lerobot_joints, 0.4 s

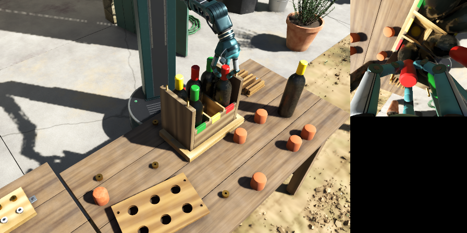R joints -2 49 51 14 -62 158, 696 51 288, 1 1 -100, -93 -37 -2, 26, tips 0 -21 151, 18 10 152, -19 11 151. Torso joints 788. Base. Camera 1542 -463 1037, -66 23 -72, 34 94 0
{"j1.pos": -2.3, "j2.pos": 49.4, "j3.pos": 50.7, "j4.pos": 14.5, "j5.pos": -61.6, "j6.pos": 158.3, "grip.pos": 18, "thumb_x.pos": 0.0, "thumb_y.pos": -20.9, "thumb_z.pos": 151.3, "index_x.pos": 17.8, "index_y.pos": 10.3, "index_z.pos": 151.5, "middle_x.pos": -19.2, "middle_y.pos": 11.1, "middle_z.pos": 150.6, "t1.pos": 788.4, "forward.pos": 0.0, "left.pos": 0.0, "turn_left.pos": 0.0}

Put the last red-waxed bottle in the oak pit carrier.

{"j1.pos": -2.3, "j2.pos": 49.3, "j3.pos": 52.0, "j4.pos": 14.4, "j5.pos": -62.6, "j6.pos": 158.6, "grip.pos": 8, "thumb_x.pos": 1.0, "thumb_y.pos": 2.0, "thumb_z.pos": 138.3, "index_x.pos": -7.2, "index_y.pos": -12.7, "index_z.pos": 130.5, "middle_x.pos": 3.8, "middle_y.pos": -4.9, "middle_z.pos": 134.6, "t1.pos": 788.8, "forward.pos": 0.0, "left.pos": 0.0, "turn_left.pos": 0.0}
